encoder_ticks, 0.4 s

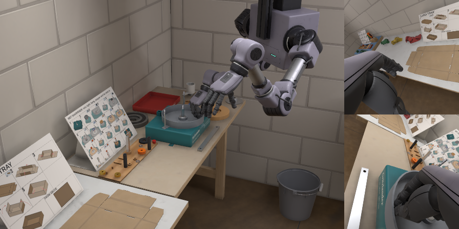R joints -41 18 130 17 -51 -1, 263 -294 120, -1 4 -100, 98 21 0, 0, tips 15 40 125, 21 53 126, 5 53 125, -11 40 66, -27 38 59. L joints 54 27 96 28 -112 3, 593 424 527, 0 0 -100, -100 0 0, 96, tips 15 12 123, 26 -105 124, 5 -106 125, -16 -106 122, -40 -102 103. Torso joints 663. Base. Camera 1382 1669 1202, -39 -81 -43, -90 44 -1
1586,2257,3526,2237,1469,2039,0,15,40,125,21,53,126,5,53,125,-11,40,66,-27,38,59,2658,2356,3146,2368,770,2084,96,15,12,123,26,-105,124,5,-106,125,-16,-106,122,-40,-102,103,663,0,0,2048

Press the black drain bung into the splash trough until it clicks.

1590,2244,3505,2239,1481,2022,0,16,51,121,21,48,123,5,47,123,-11,40,63,-27,38,57,2659,2356,3144,2367,770,2083,96,15,12,123,26,-105,124,5,-106,125,-16,-106,122,-40,-102,103,663,0,0,2048
